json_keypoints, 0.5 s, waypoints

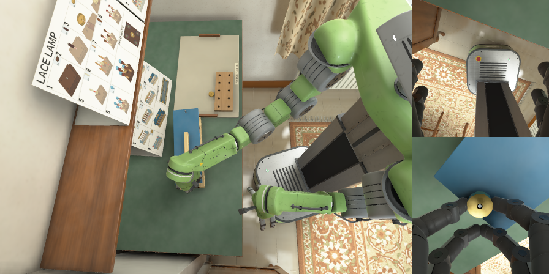R 604 -48 153, 0 0 -100, -83 -56 0, 21, tips 18 -19 146, 18 18 146, -18 5 146, -18 -5 146. L 374 121 177, 1 0 -100, 0 -100 0, 126, tips 18 74 147, 18 -74 147, -18 -74 147, -18 74 147. Base. Camera 514 168 1213, -2 -34 -94, -96 27 -8
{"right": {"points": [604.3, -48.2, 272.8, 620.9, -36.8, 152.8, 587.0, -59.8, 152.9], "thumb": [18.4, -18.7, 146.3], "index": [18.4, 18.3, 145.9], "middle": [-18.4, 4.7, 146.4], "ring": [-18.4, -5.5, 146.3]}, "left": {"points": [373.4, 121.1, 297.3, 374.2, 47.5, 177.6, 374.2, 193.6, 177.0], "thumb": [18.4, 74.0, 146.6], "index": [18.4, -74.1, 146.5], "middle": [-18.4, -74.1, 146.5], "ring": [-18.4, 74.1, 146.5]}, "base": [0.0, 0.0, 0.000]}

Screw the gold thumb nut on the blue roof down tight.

{"right": {"points": [612.8, -45.9, 273.2, 625.7, -44.8, 153.2, 599.9, -46.3, 153.2], "thumb": [18.6, -2.7, 139.8], "index": [18.4, -4.0, 136.5], "middle": [-18.4, -18.2, 133.0], "ring": [-18.4, 17.4, 133.8]}, "left": {"points": [374.1, 120.6, 297.4, 373.9, 47.4, 177.5, 373.9, 193.5, 177.3]}, "base": [0.0, 0.4, 0.000]}
